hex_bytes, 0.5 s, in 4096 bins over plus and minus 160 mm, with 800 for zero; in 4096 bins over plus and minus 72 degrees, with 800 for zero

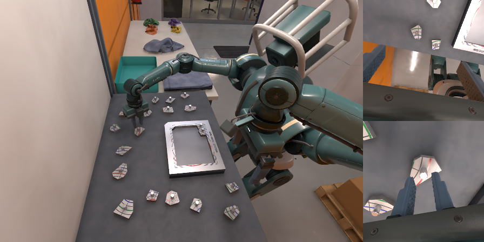R -179 628 651, 0 100 -1, 76 1 64, 26. L 183 369 273, 0 100 0, -13 0 99, 110. Base. Camera 693, 4 68 74, 100 -6 0

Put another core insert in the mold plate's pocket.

8018028A8800800800C46800800800800800800000800800800
